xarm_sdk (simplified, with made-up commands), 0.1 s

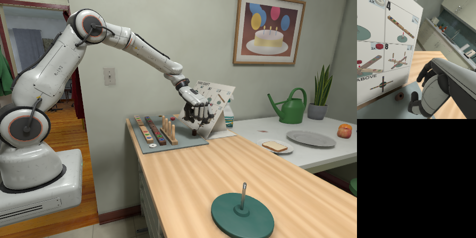R 719 90 82, 1 0 -100, 51 -86 0, 20, tips 24 37 155, 24 96 157, 9 62 106, -14 57 94, -30 56 85. Base. Camera 247 -666 367, 42 86 -28, 90 -43 1
arm.set_servo_cartesian([718.7, 89.9, 81.7, 179.8, -0.3, 30.7])
arm.set_gripper_position(127)
arm.move_thumb(23.7, 37.3, 154.8)
arm.move_index(24.1, 96.4, 156.5)
arm.move_middle(8.8, 61.6, 105.7)
arm.move_ring(-14.2, 57.2, 94.1)
arm.move_little(-30.4, 55.6, 85.0)
base.move(0.0, 0.0, 0.0)

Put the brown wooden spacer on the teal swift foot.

arm.set_servo_cartesian([719.6, 103.3, 76.6, 180.1, 0.2, 21.7])
arm.move_thumb(23.6, 37.3, 154.8)
arm.move_index(23.9, 96.7, 156.3)
arm.move_middle(8.7, 61.6, 105.8)
arm.move_ring(-14.3, 57.4, 94.2)
arm.move_little(-30.0, 55.4, 85.5)
base.move(0.0, 0.1, 0.0)
